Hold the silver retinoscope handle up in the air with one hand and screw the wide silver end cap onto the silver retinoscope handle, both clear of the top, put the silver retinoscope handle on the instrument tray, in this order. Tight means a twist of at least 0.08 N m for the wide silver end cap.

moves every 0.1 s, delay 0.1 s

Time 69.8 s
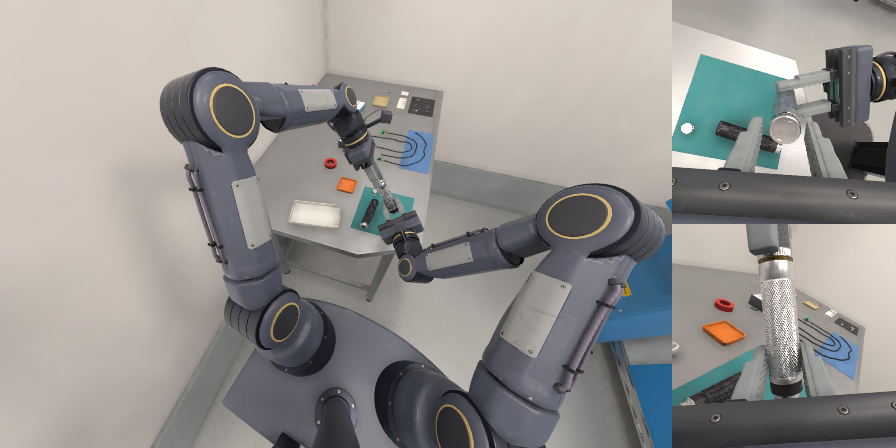C556 R541635362487509599586452515029e583561290 L531618366551582474489476404039e459541321

L500499499471453515500
L500499499474457514500
L501499499483472509500
hold
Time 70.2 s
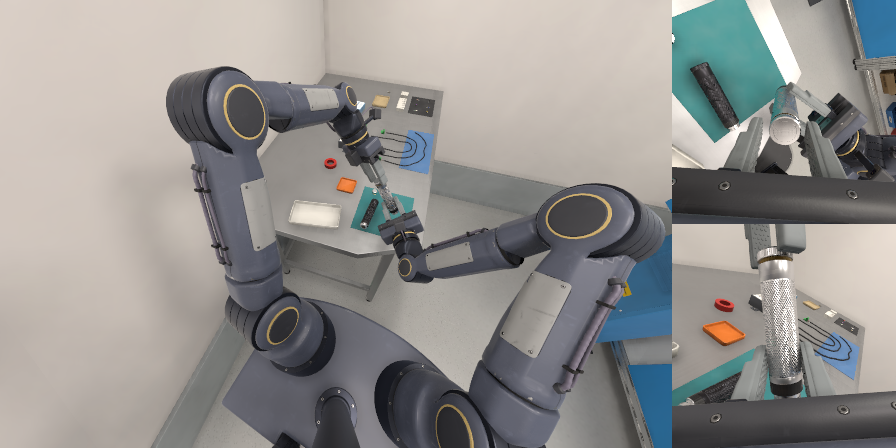C556 R541635362487509599586452515029e583561290 L531617366551582473548447430039e463539319

hold
L500499498500500500478
hold
hold
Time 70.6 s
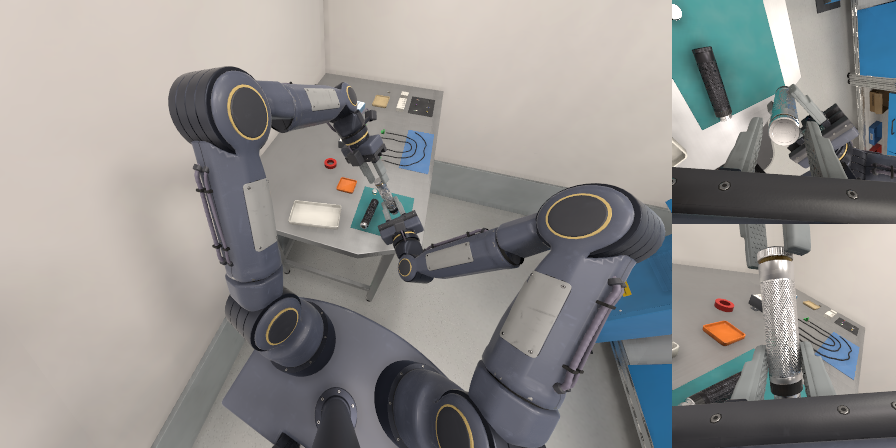C556 R541635362487509599586452515029e583561290 L531617366551582473561444444039e464539319

hold
L500500499
hold
L500499499502503499500
L500499499512519494500
